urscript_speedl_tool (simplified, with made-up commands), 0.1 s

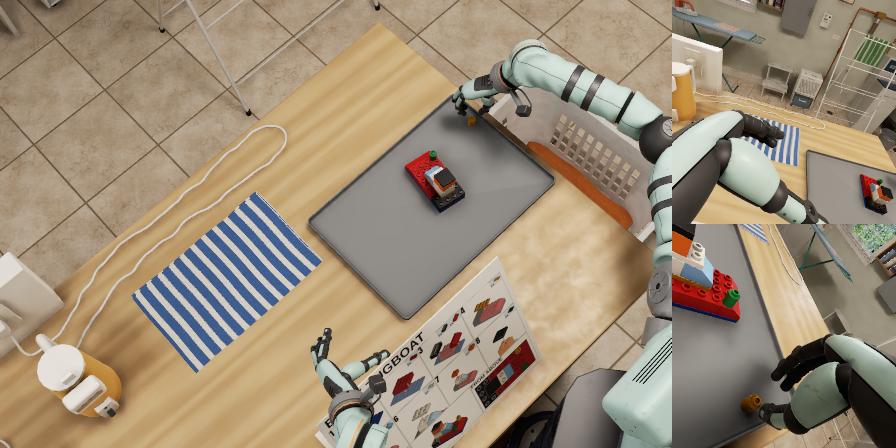R 165 1640 953, -1 100 0, -98 -1 17, 23, tips 12 21 104, 21 58 105, 5 57 105. L -72 1339 367, 43 53 73, 90 -19 -39, 81, tips 13 10 103, 18 -89 104, 3 -90 105. Base. Camera 1701, -7 92 39, 100 8 0

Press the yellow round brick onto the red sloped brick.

right: speedl(in_tool([0.000, 0.000, 0.000, 0.00, 0.00, 0.00]), a=5)
right: rq_move(181)
right: set_thumb([0.000, 0.000, 0.000])
right: set_index([0.000, 0.000, 0.000])
right: set_middle([0.000, 0.000, 0.000])
left: speedl(in_tool([0.000, 0.000, 0.000, 0.00, 0.00, 0.00]), a=5)
left: rq_move(0)
left: set_thumb([0.000, 0.000, 0.000])
left: set_index([0.000, 0.000, 0.000])
left: set_middle([0.000, 0.000, 0.000])
set_base([0.000, 0.000, 0.00])
